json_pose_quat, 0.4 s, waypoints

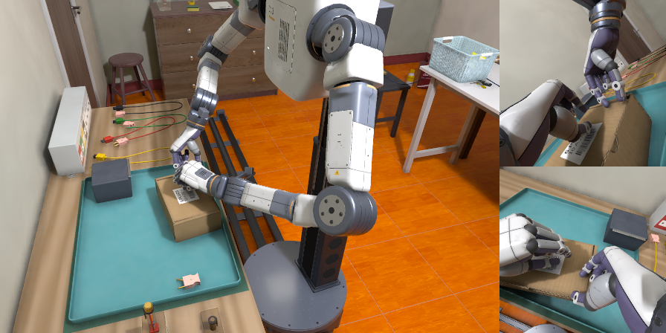R 379 -70 90, -11 44 -89, 98 -7 -16, 17, tips 15 24 125, 16 68 125, 7 44 74, -10 40 66, -22 39 59. L 412 -15 99, 42 -56 -72, -42 58 -70, 8, tips 12 -30 124, 15 -64 125, 7 -43 75, -10 -40 66, -22 -39 59. Base. Camera 540 865 792, -29 -75 -59, -94 35 1
{"right": {"position": [0.379, -0.070, 0.090], "rotation": [0.206, -0.725, -0.649, -0.107], "gripper": 0.017, "thumb": [0.015, 0.024, 0.125], "index": [0.016, 0.068, 0.125], "middle": [0.007, 0.044, 0.074], "ring": [-0.010, 0.040, 0.066], "little": [-0.022, 0.039, 0.059]}, "left": {"position": [0.412, -0.015, 0.099], "rotation": [0.121, -0.288, 0.880, -0.357], "gripper": 0.008, "thumb": [0.012, -0.030, 0.124], "index": [0.015, -0.064, 0.125], "middle": [0.007, -0.043, 0.075], "ring": [-0.010, -0.040, 0.066], "little": [-0.022, -0.039, 0.059]}, "base": [0.000, 0.000, 0.000]}

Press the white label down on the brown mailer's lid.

{"right": {"position": [0.378, -0.071, 0.085], "rotation": [0.209, -0.726, -0.647, -0.100], "gripper": 0.020, "thumb": [0.014, 0.024, 0.124], "index": [0.014, 0.072, 0.126], "little": [-0.021, 0.040, 0.060]}, "left": {"position": [0.395, -0.018, 0.093], "rotation": [0.120, -0.288, 0.881, -0.356], "gripper": 0.021, "thumb": [0.015, -0.017, 0.126]}}
